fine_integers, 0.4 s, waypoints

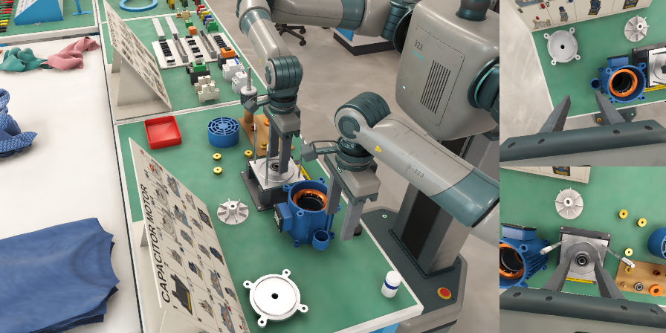R 536 -1 911, 0 0 -100, 1 -100 0, 58. L 520 292 977, 0 -1 -100, -5 -100 1, 62. Base. Camera 878 769 1621, -24 -71 -66, -95 32 0
53604,-80,91087,31403,129,-32,5800,51998,29183,97661,31354,-710,-32,6163,0,0,0

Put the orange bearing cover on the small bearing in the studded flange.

50411,-15290,92377,30920,-5615,25,5800,51986,29163,97672,31358,-710,-30,6163,-6,16,1
